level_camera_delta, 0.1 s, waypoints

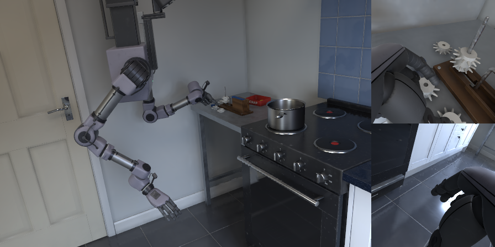R -165 879 1264, 31 95 10, 68 -15 -72, 96, tips 15 -12 123, 26 105 124, 5 106 125, -16 106 122, -40 102 103. L 141 569 1975, 70 71 2, 15 -12 -98, 31, tips 15 -15 124, 23 -78 126, 5 -43 74, -11 -40 66, -27 -38 60. Camera 1476, -3 33 94, 99 10 0

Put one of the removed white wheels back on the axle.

R501500500500500500500 L514524478500501501501t500500500i500501500m500500500r500500499l500500499
